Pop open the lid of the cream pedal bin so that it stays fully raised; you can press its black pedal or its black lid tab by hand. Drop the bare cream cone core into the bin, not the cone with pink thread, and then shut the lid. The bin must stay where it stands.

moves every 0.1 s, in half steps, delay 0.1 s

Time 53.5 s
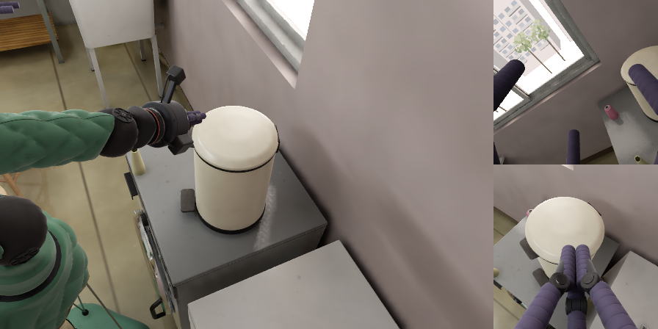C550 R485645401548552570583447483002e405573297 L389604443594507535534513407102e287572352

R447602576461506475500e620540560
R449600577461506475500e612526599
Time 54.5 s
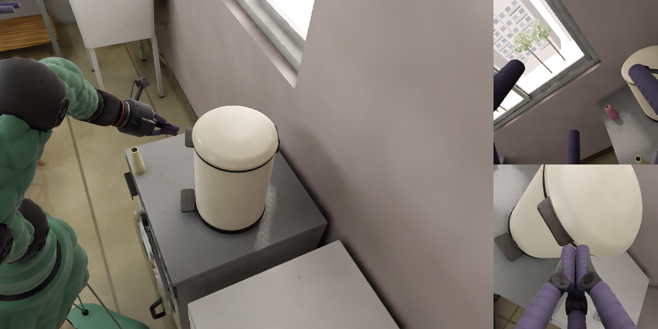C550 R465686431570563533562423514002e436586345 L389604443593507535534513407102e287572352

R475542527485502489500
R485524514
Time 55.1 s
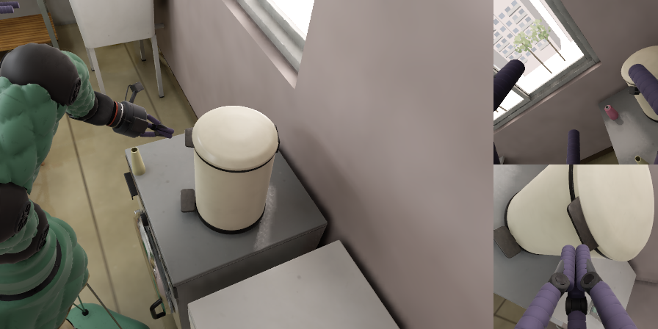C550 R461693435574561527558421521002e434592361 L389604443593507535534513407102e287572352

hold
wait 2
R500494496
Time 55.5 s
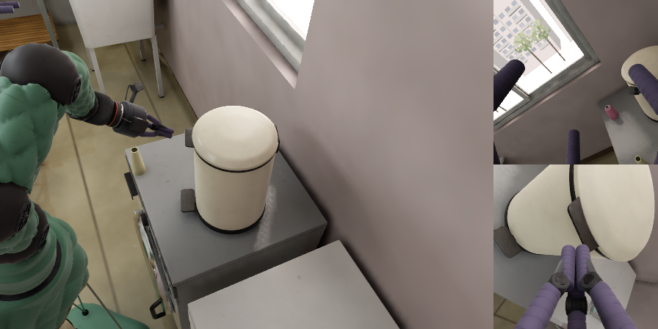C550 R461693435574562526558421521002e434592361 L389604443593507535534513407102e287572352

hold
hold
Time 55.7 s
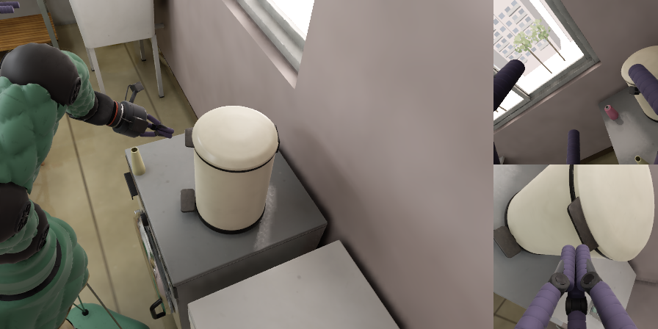C550 R461693435574562526558421521002e434592361 L389604443593507535534513407102e287572352

hold
hold
R508518502
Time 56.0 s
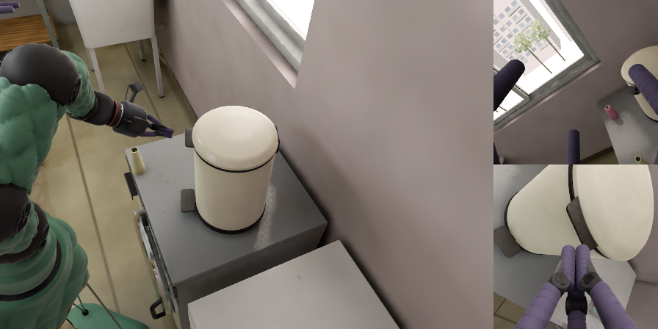C550 R461693435574562526558421521002e434592361 L389604443594507535534513407102e287572352

R515538506
R526558510 L499498497
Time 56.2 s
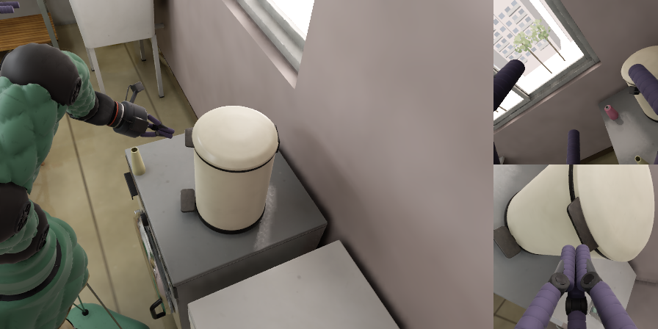C550 R462694436574562526558421521002e434592361 L389604443594507535534513407102e287572352

R534566513
R541556509
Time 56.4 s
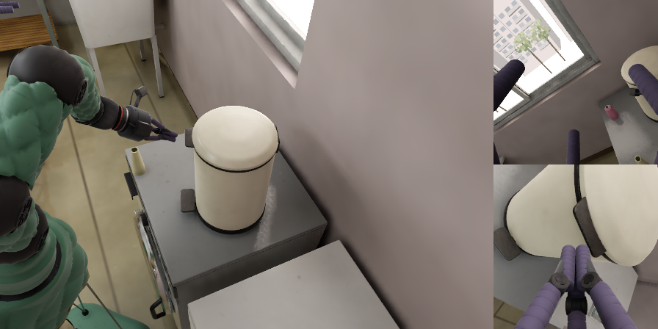C550 R464699437574562526558421521002e435595364 L389604443593507535534513407102e287572352

R543536506
R533498503
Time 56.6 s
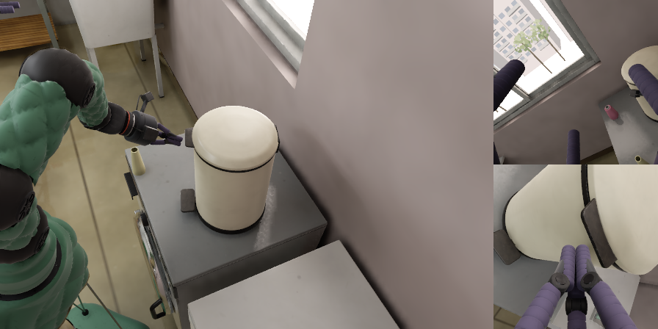C550 R468704438574562526558421521002e436598367 L389604443593507535534513407102e287572352

R519460499
R512424500
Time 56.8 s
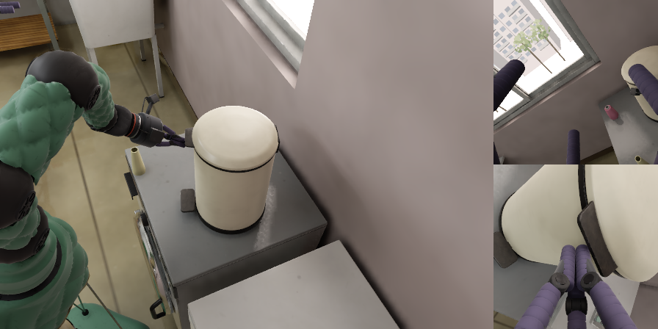C550 R470704438574562526558421521002e438599368 L389604443593507535534513407102e287572352

R514398499
R522380501500504500500
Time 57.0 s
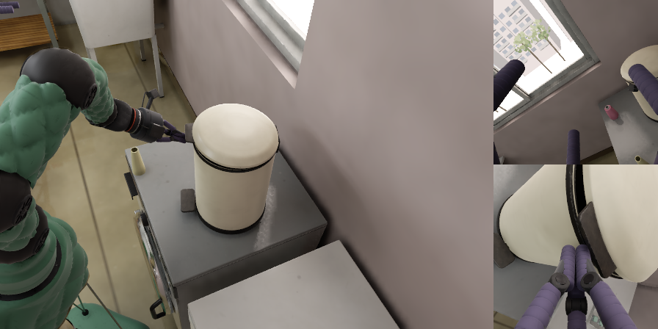C550 R471698438574562527558421521002e438597366 L389604443594507535534513407102e287572352

R531368502499506502500
R542364503499510502500
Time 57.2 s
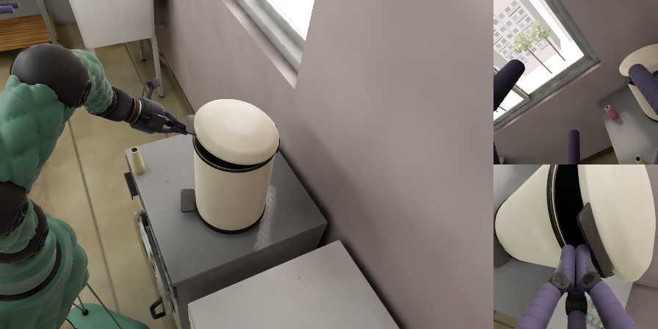C550 R472689438574562526558421520002e438592361 L389604443594507535534513407102e287572352

R551364504500512504500
R562368505500514504500e509462459
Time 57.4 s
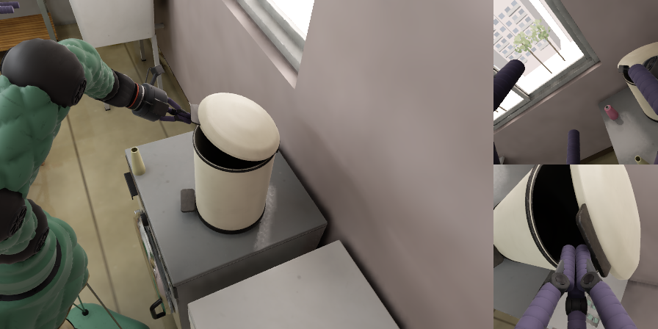C550 R476679439574562524559422519002e438587357 L389604443594507535534513407102e287572352

R571374509500514504500
R583382508500514504500
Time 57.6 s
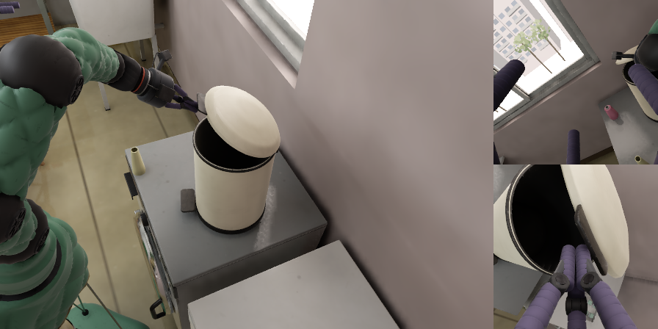C550 R481669439574563521561423517002e439584353 L389604443594507535534513407102e287572352

R591388511500514504500
R600398511500514504500
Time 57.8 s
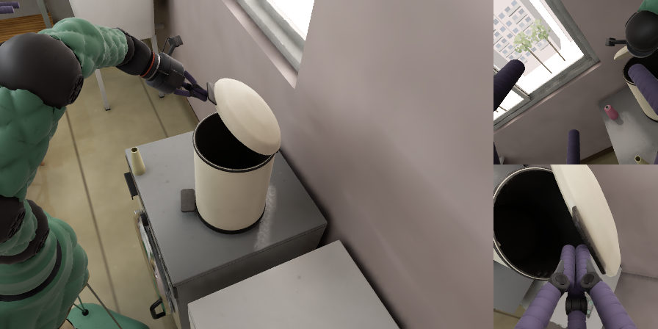C550 R487660440574564518563424515002e440582351 L389604443593507535534513407102e287572352

R609408512500514504500
R616418511500514504500
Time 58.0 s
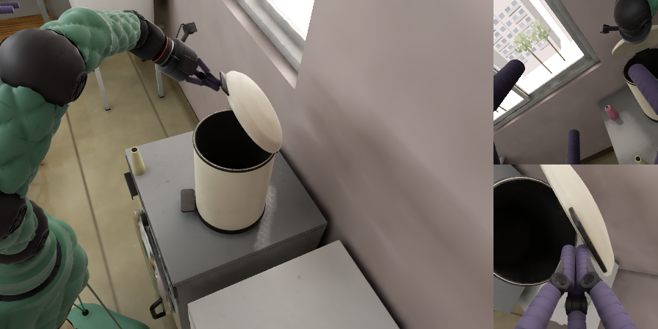C550 R495652442574566515565425513002e442580351 L389604443593507535534513407102e287572352

R622428512500514504500
R627440513498516503500
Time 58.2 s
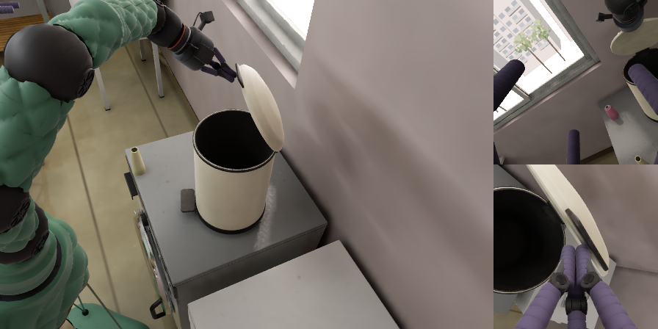C550 R504646443573567512566426510002e444579353 L389604443593507535534513407102e287572352

R630450515499516502500
R628464514499514502500
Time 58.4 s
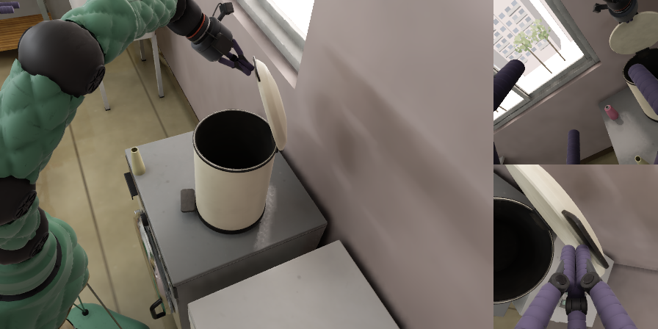C550 R515642444573568508568427508002e447579356 L389604443593507535534513407102e287572352

R619474513501512503500
R600482511501510503500
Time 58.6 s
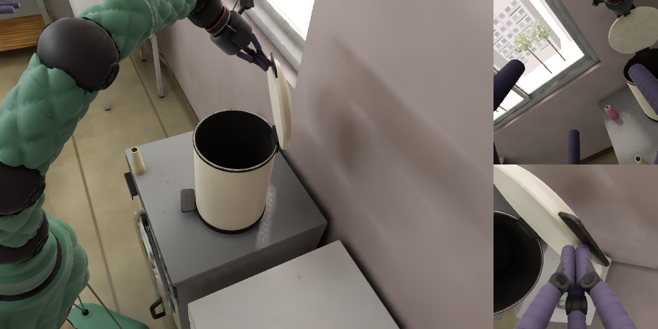C550 R525639445572569505569428505002e450581360 L389604443593507535534513407102e287572352

R577488507
R545492503
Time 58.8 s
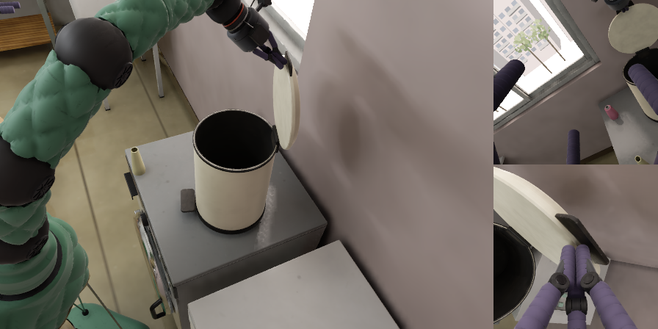C550 R533638446571570503570428503002e454583364 L389604443593507535534513407102e287573352

R521494500501502498500
hold
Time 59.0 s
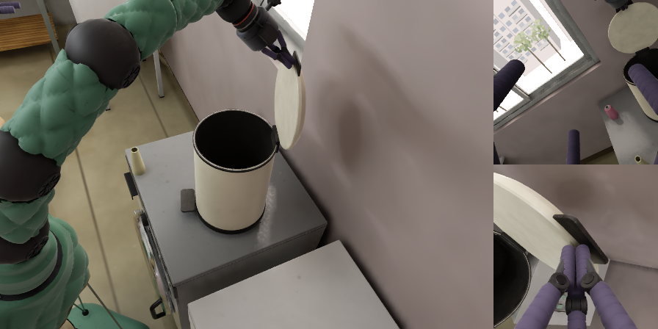C550 R537638447571570502570428503002e456584366 L390604443593507535534513407102e287573352

hold
hold
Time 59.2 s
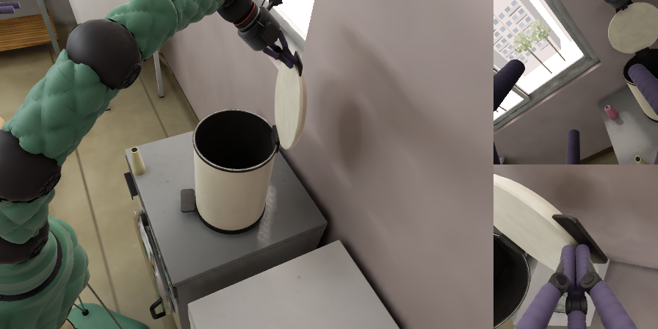C550 R538638447572570502570428502002e456585367 L389604443593507535534513407102e287573352

hold
hold
hold
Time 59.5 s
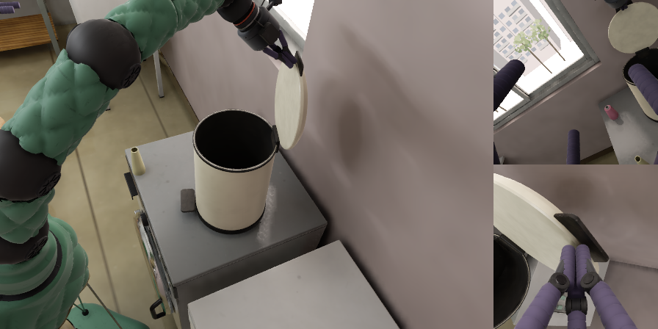C550 R538638447572569502569428502002e456585367 L389604443593507535534513407102e287572352

hold
R495496497
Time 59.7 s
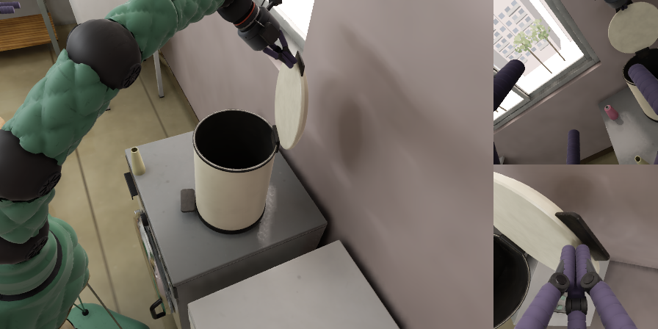C550 R538638447572569502569428502002e456585367 L389604443593507535534513407102e287572352

hold
hold
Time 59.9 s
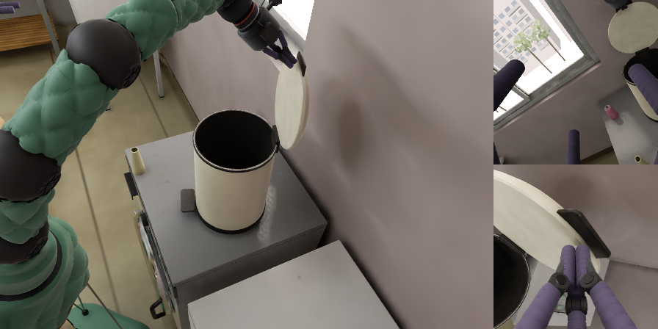C550 R537638447572569502569428502002e456585367 L389604443593507535534513407102e287572352

hold
R475498495
R450500494500498500500
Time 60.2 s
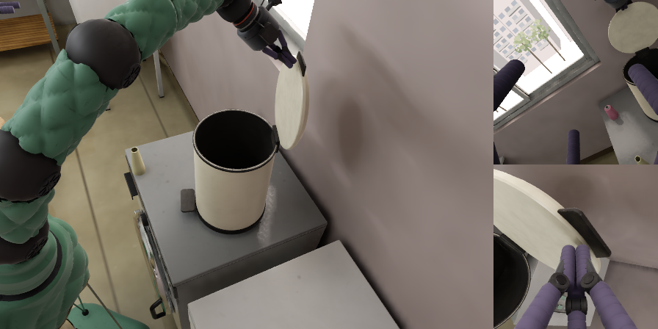C550 R537638447572569502569428502002e456585367 L389604443593507535534513407102e287572352

R416510493500494500500
R394524497499488502500
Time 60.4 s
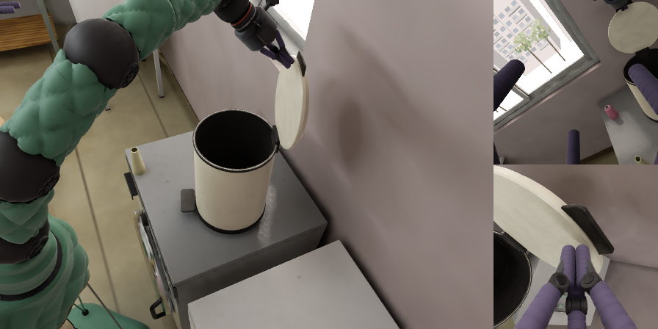C550 R535638447572569502569428502002e455584366 L390604443593507535534513407102e287572352

R382548501498480503500
R380568508498470503500
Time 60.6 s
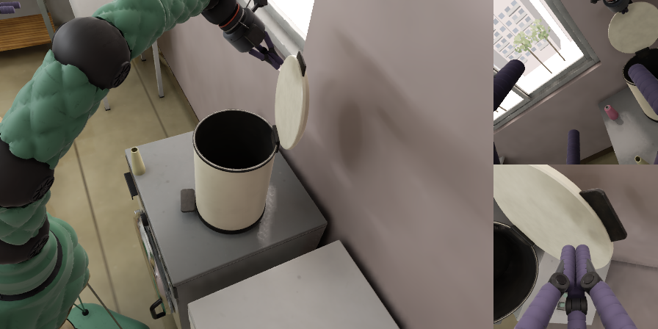C550 R527639446572569504569428504002e452582363 L389604443594507535534513407102e287573352

R385586512496464502500
R390594515495460504540e474508476
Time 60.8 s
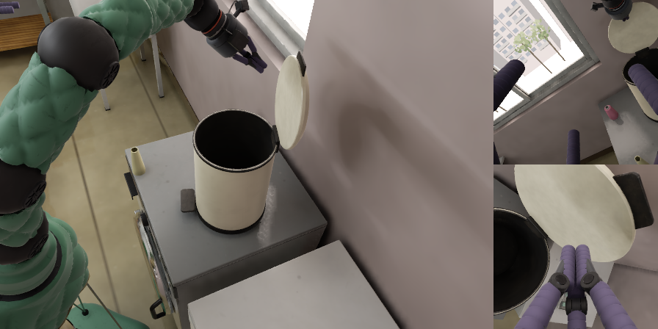C550 R518644447571570509569428509002e449581360 L389604443594507535534513407102e287572352

R393598515497458505540
R393598515497458505540
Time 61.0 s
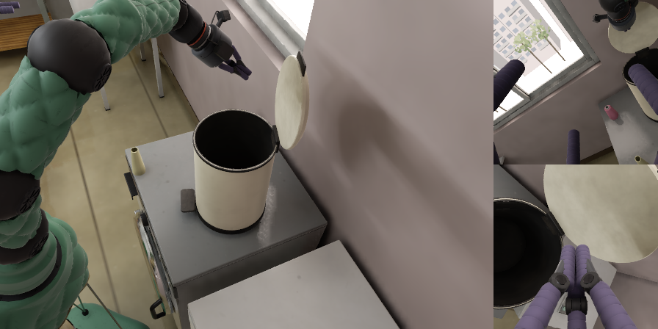C550 R509652449569570515568429518002e447581358 L389604443594507535534513407102e287572352

R390600515497458505540
R390600515497458505540
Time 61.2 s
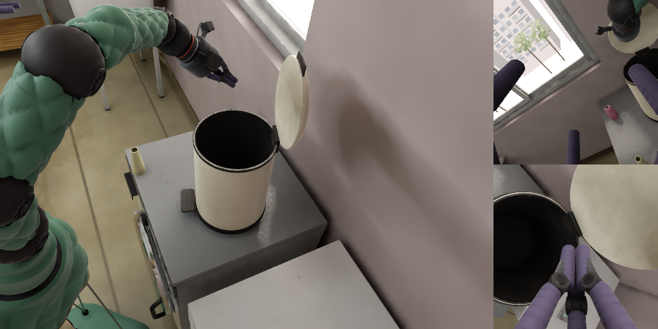C550 R501659450566571522566430526002e446582357 L389604443594507535534513407102e287572352

R392600516497458505540
R392600516497458505540
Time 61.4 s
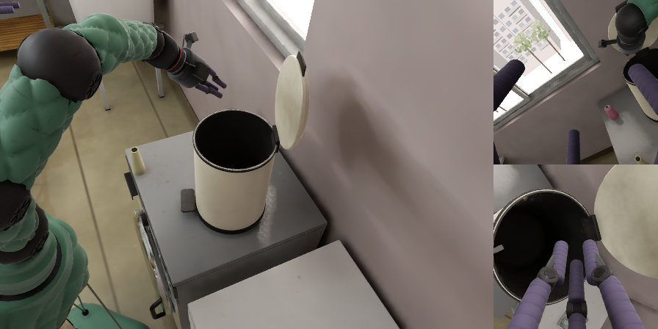C550 R492668452563572529564431534028e444583357 L389604443594507535534513407102e287572352

R392600516497458505540
R391600514497458505536
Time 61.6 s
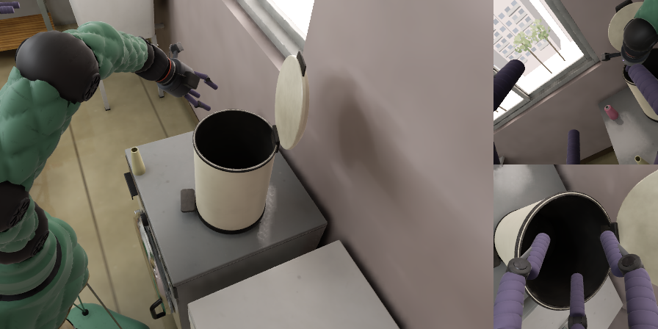C550 R484676453558573535560432542066e443585357 L389604443594507535534513407102e287572352

R391598514498456503500
R391600514498456503500
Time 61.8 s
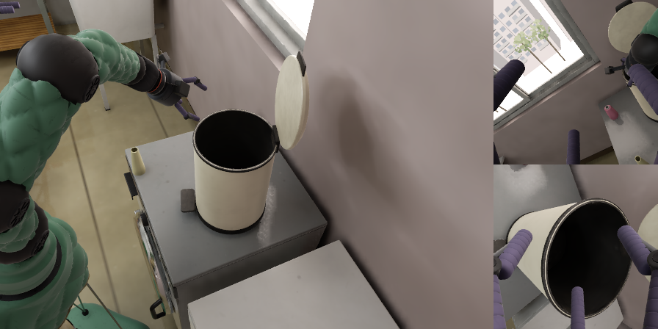C550 R475684455553574541556433549097e442587359 L389604443593507535534513407102e287572352

R391598514498456503500
R391600514497458505500
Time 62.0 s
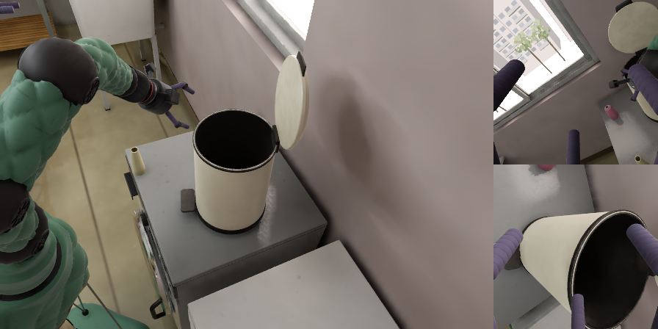C550 R467692456547575546550434556102e441590361 L389604443593507535534513407102e287572352

R390598515497458505500e479558532
R391600514495458504500
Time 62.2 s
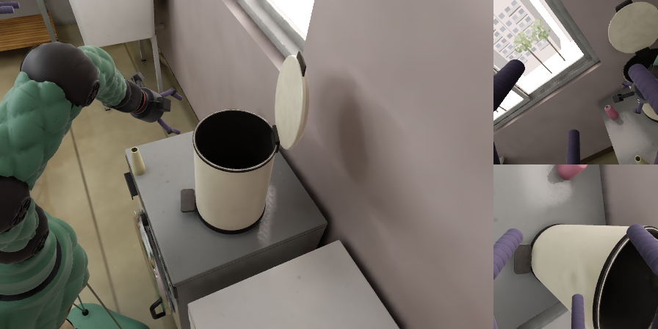C550 R458700458541576551544435562102e440593364 L389604443593507535534513407102e287572352

R391600514498458503500
R391600514498456503500
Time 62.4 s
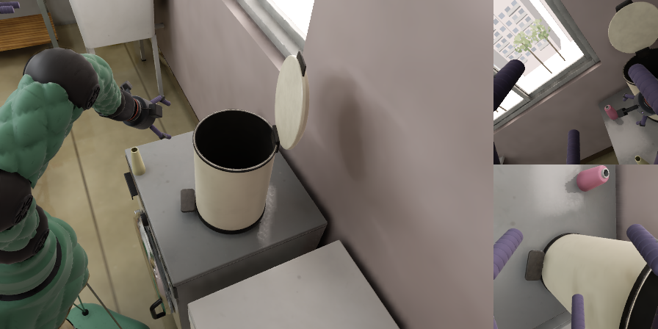C550 R450708459534577554537436567102e438598366 L389604443593507535534513407102e287572352

R393600515498456503500
R397602515497458505500e484566556
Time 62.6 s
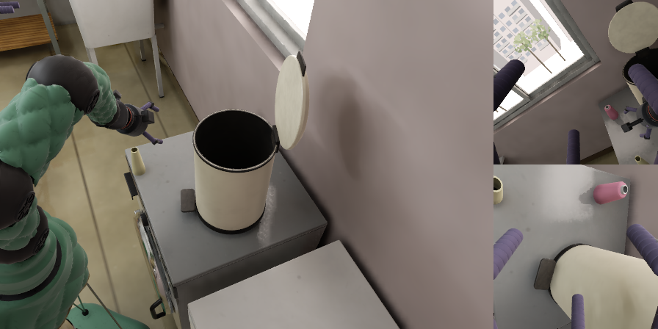C550 R441716460527578557530437572102e436603369 L389604443593507535534513407102e287572352

R405608517498460503500e487572566
R416614521498464503500e490580577
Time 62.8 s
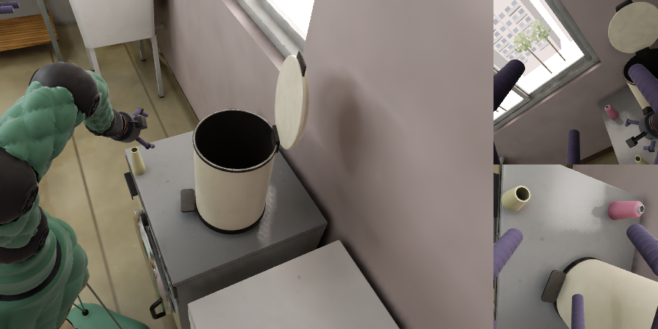C550 R433725462520578559522438575102e435609373 L389604443593507535534513407102e287572352

R438616527498470503500
R459610527500478504500e497592561
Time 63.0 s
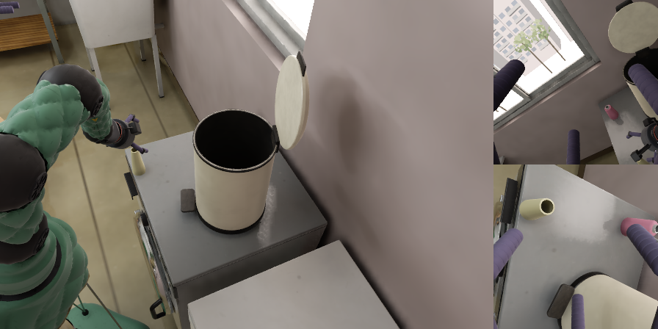C550 R426734463513579560514439578102e434614379 L389604443593507535534513407102e287572352

R479594525501484503500e502582552
R492572518502490501500
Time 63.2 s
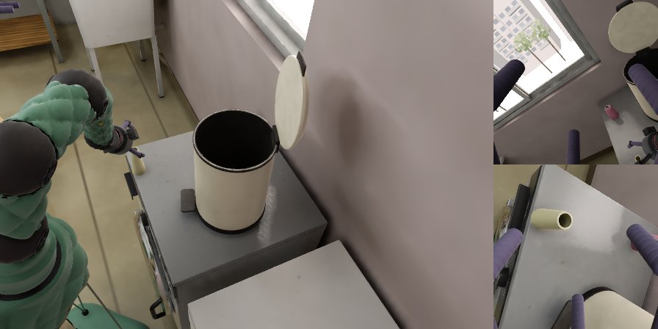C550 R421743466508580560509440579102e433621384 L389604443593507535534513407102e287572352

R499542513
hold
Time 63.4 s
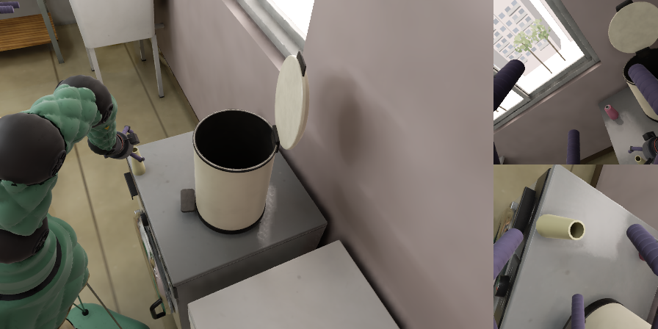C550 R420750468505580560507440580102e434627388 L389604443593507535534513407102e287572352

hold
hold
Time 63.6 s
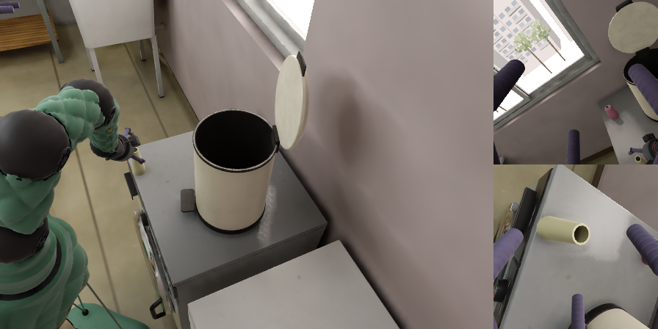C550 R420753469505580560506439579102e434629389 L389604443593507535534513407102e287572352

hold
R501498498
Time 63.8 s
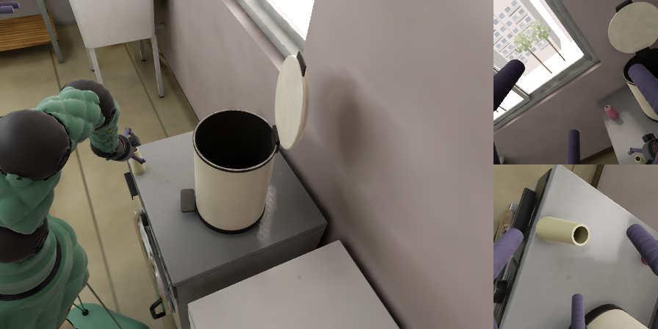C550 R420753469505579561506439579102e434630389 L389604443593507535534513407102e287572352

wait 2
R504498498
hold
R504498498
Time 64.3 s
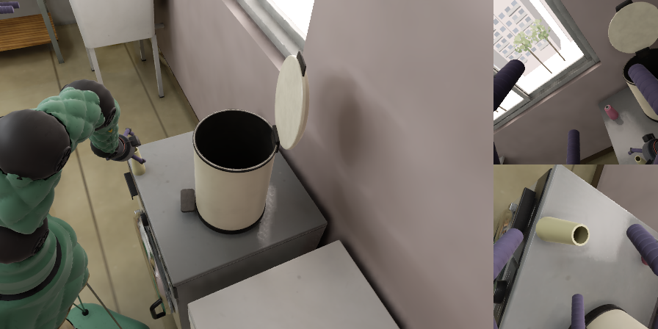C550 R420753469505579561506439579102e434630389 L389604443593507535534513407102e287572352

hold
hold
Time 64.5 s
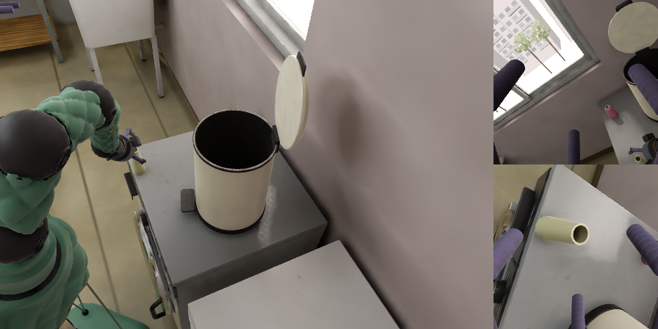C550 R421753469505579561506439579102e434630389 L389604443594507535534513407102e287572352

hold
R499510509
R501524519
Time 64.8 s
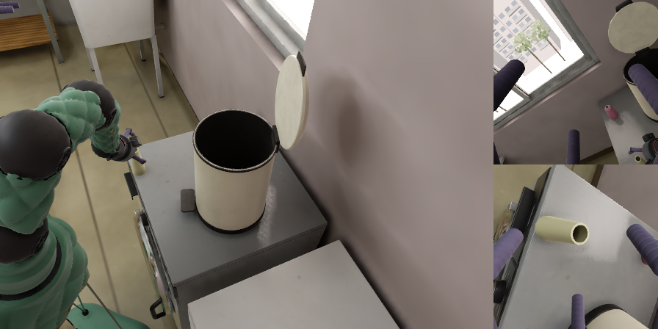C550 R421753469505579561506439579102e434630389 L389604443593507535534513407102e287572352

R501538531
R502544536500500500472
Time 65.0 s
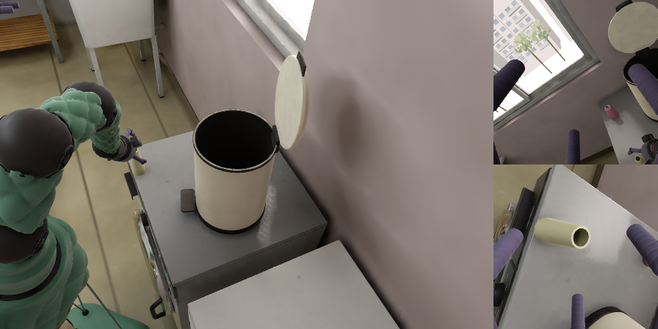C550 R421755471505579561506439579102e434632390 L389604443593507535534513407102e287572352

R500548537
R501548535
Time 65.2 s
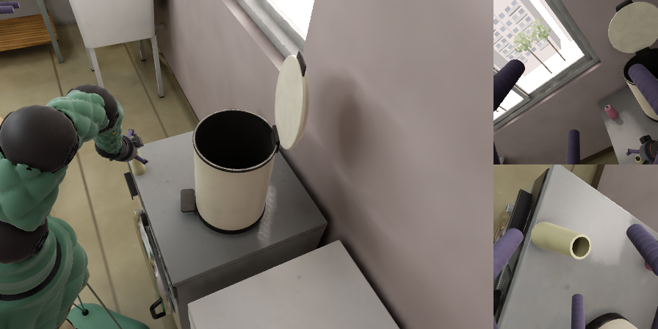C550 R421759474505580560506439579102e434635393 L389604443593507535534513407102e287572352

R500544532
R500536528
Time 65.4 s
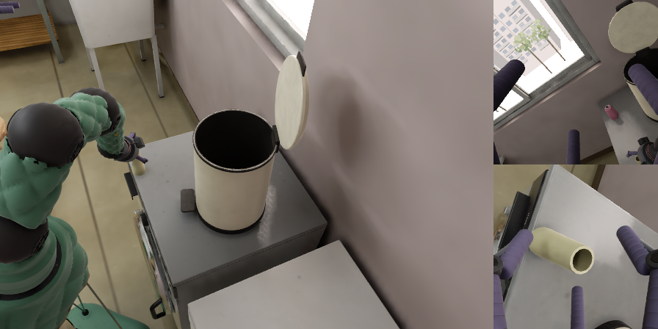C550 R421763477505580560506440579078e433640395 L389604443593507535534513407102e287572352

R502522517
hold
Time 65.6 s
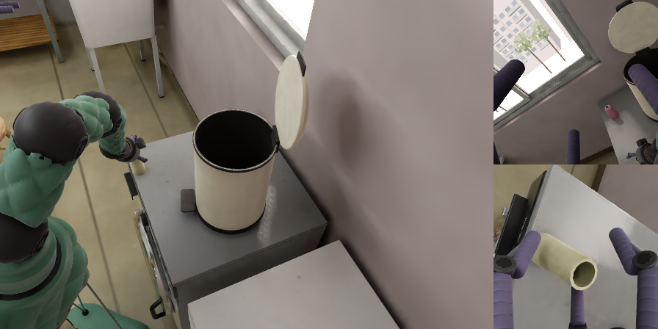C550 R421767479505580560506440579074e433643397 L389604443593507535534513407102e287572352

hold
R500498500500500500460
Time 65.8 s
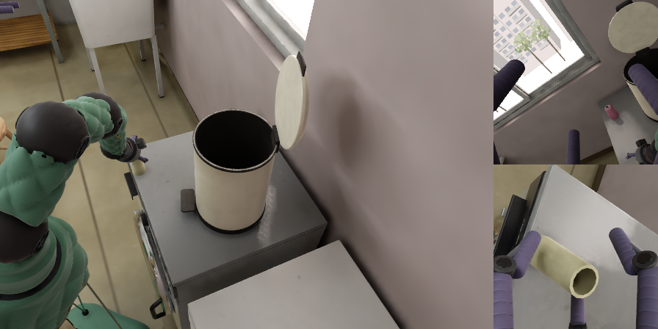C550 R421768480505580560506440579074e433645398 L389604443593507535534513407102e287572352

R500496500500500500460
R498496499500500500460
R499496497
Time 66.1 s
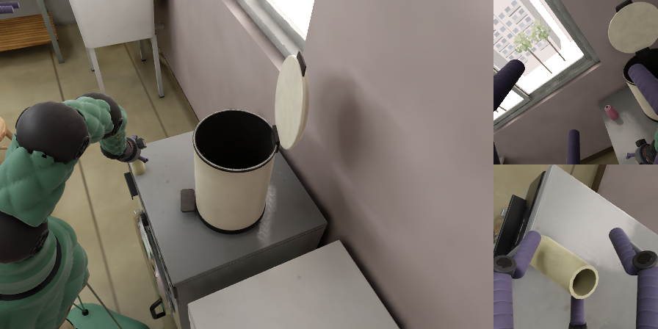C550 R421768480505580560506440579074e433645398 L389604443593507535534513407102e287572352

R499498497500500500460
R501498498502500501460
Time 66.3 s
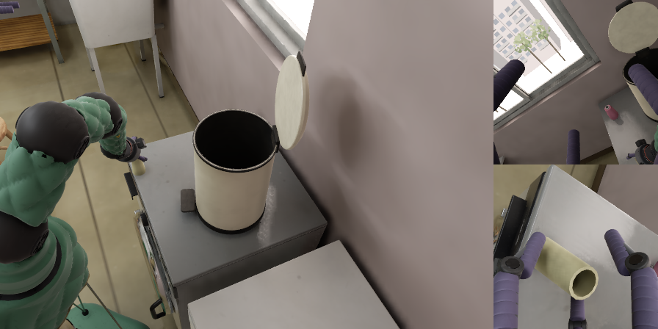C550 R421768480505580560506440579058e433645398 L389604443593507535534513407102e287572352

R501498498502500501460
hold
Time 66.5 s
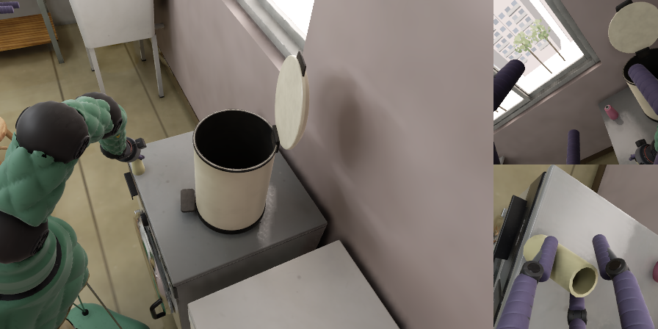C550 R421768480505580560506440579039e432645398 L389604443594507535534513407102e287572352

R502496497500500500500
hold
